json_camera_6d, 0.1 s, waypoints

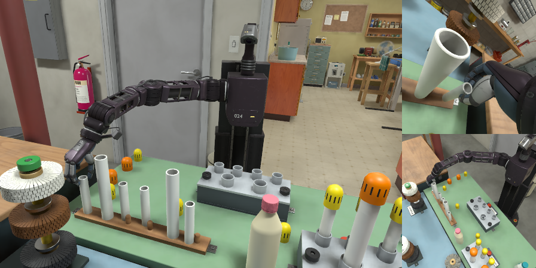R -353 133 797, -3 93 37, -60 28 -75, 27, tips 13 18 104, 20 58 106, 5 58 106, -8 34 56, -18 33 50. Base. Camera 1451, 3 -93 -37
{"arm": {"position": [-0.353, 0.133, 0.797], "rotation": [0.801, 0.242, -0.548, -0.599, 0.282, -0.750], "gripper": 0.027, "thumb": [0.013, 0.018, 0.104], "index": [0.020, 0.058, 0.106], "middle": [0.005, 0.058, 0.106], "ring": [-0.008, 0.034, 0.056], "little": [-0.018, 0.033, 0.050]}, "base": [0.000, 0.000, 0.000]}

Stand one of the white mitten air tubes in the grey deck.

{"arm": {"position": [-0.353, 0.135, 0.798], "rotation": [0.795, 0.252, -0.552, -0.606, 0.276, -0.746], "gripper": 0.006, "thumb": [0.013, 0.023, 0.105], "index": [0.020, 0.051, 0.106], "middle": [0.005, 0.050, 0.106], "ring": [-0.008, 0.034, 0.054], "little": [-0.017, 0.033, 0.049]}, "base": [0.000, 0.000, 0.000]}
